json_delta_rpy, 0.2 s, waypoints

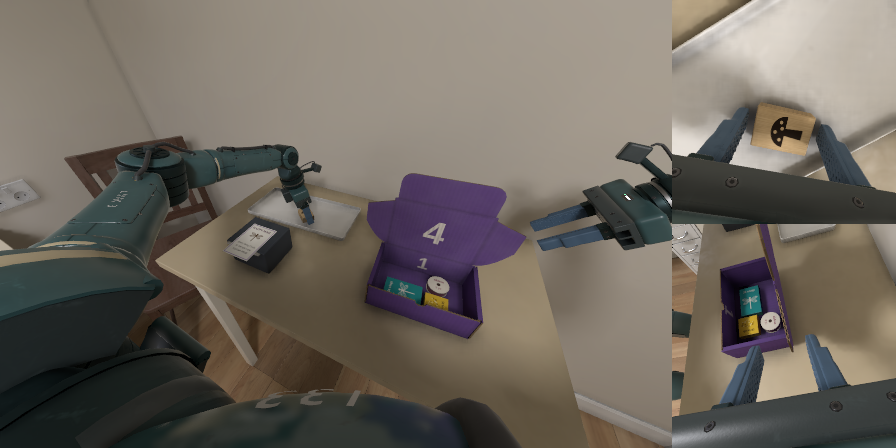R 553 -145 195, -7 70 -71, 99 10 0, 46. L 582 416 20, 17 -12 -98, -60 -80 0, 73. Base. Camera 104 41 469, 68 37 -64, 48 -88 0

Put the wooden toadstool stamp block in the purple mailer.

{"right": {"position": {"x": 0.8, "y": 0.1, "z": -0.4}, "rotation": {"roll": -0.1, "pitch": -0.1, "yaw": -0.5}}, "left": {"position": {"x": 0.3, "y": 0.2, "z": 0.7}, "grip": 0.61}, "base": {"forward": -0.3, "left": 0.0, "turn_left": 0.0}}
